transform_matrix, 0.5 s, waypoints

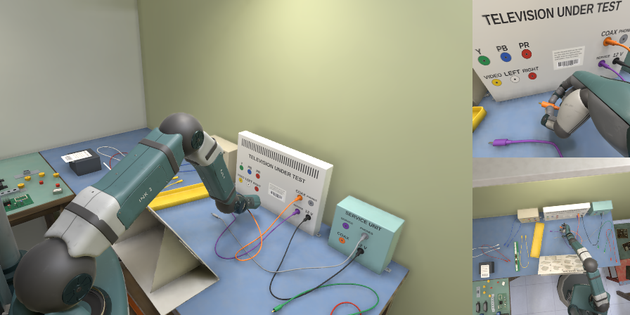R 625 429 49, 12 71 -69, 99 -17 -1, 0, tips 18 36 105, 19 57 108, 7 45 63. Base. Camera 157 -439 720, 39 81 -43, 91 -41 5
matrix: 0.125 0.985 0.118 0.625 0.680 -0.171 0.713 0.429 0.723 -0.009 -0.691 0.049; gripper: 0.000; thumb: 0.018 0.036 0.105; index: 0.019 0.057 0.108; middle: 0.007 0.045 0.063
base: 0.000 0.000 0.000

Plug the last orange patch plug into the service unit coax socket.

matrix: 0.308 0.938 0.162 0.602 0.611 -0.325 0.722 0.341 0.729 -0.123 -0.673 0.112; thumb: 0.019 0.043 0.102; index: 0.020 0.048 0.104
